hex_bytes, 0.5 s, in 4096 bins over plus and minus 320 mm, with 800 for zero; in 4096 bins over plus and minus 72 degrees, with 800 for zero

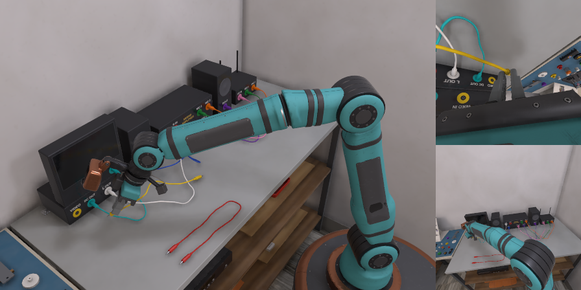R -308 846 825, -51 85 -10, 14 -3 -99, 11. Camera 955, -1 60 80, 100 2 0

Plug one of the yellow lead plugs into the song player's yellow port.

7657FD89C9FA7239D3FF1
